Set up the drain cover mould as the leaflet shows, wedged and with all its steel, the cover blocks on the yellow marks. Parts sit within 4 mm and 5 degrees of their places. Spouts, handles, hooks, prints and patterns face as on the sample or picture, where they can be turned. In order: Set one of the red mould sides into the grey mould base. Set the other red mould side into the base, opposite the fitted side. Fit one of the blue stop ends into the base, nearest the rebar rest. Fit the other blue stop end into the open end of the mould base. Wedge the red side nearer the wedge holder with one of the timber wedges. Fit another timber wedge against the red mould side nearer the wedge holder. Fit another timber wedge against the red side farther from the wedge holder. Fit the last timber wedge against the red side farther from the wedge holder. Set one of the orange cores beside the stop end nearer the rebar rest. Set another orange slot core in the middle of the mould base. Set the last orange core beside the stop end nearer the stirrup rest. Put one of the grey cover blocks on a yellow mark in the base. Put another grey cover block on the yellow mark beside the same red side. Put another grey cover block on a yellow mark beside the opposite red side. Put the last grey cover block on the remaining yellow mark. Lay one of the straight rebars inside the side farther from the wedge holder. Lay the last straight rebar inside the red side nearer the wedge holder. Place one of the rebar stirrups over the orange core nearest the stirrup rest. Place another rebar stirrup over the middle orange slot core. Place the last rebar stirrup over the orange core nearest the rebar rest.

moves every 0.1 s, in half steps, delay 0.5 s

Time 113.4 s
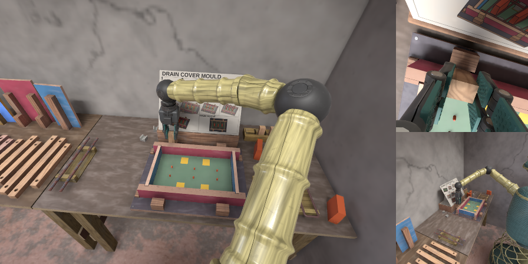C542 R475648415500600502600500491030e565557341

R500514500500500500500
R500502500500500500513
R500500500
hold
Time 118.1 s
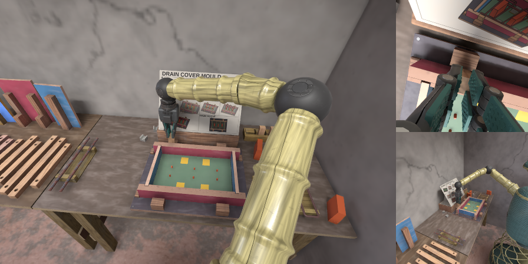C542 R475647415500600501600500491013e564557341

R502544499
R502546499
R502548499
R502548499
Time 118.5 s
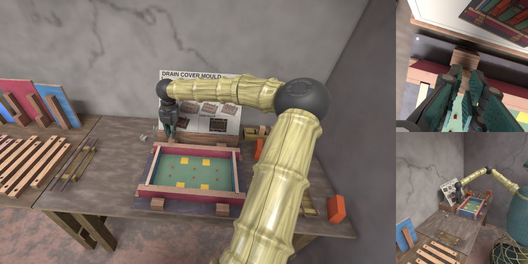C542 R475648415500600501600500491013e564557341

hold
hold
hold
R502552499
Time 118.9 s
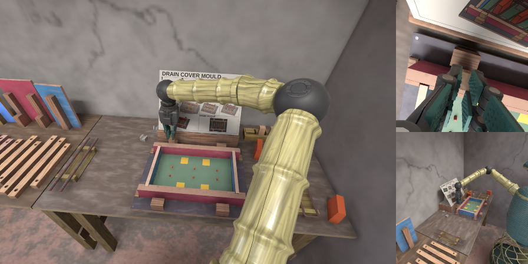C542 R475649415500600501600500491013e564557342

R502558499
R502558499
R503556500
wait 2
R504556502e506526511
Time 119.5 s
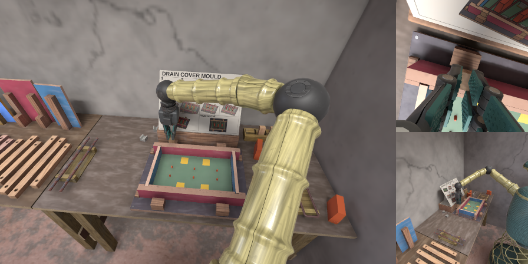C542 R475649414500600501600500491013e564558342

R504560502
hold
R502558503
hold
